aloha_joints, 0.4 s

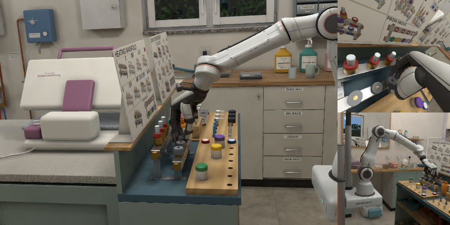R joints 1 10 105 -49 51 57, 660 -82 972, 2 6 -100, 65 -76 -3, 25, tips 21 45 175, 34 91 177, 9 92 177, -14 58 90, -30 56 81. Torso joints 441. Base. Camera 450 1349 1435, 17 -95 -25, -98 -17 -5
[0.020, 0.179, 1.826, -0.854, 0.888, 0.999, 0.18, 0.021, 0.045, 0.175, 0.034, 0.091, 0.177, 0.009, 0.092, 0.177, -0.014, 0.058, 0.090, -0.030, 0.056, 0.081, 0.441, 0.000, 0.000, 0.000]

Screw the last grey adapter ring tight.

[-0.073, 0.351, 1.599, -1.080, 1.437, 1.458, 0.07, 0.023, 0.066, 0.169, 0.032, 0.081, 0.174, 0.008, 0.081, 0.173, -0.014, 0.058, 0.084, -0.030, 0.057, 0.076, 0.442, 0.000, 0.000, 0.000]
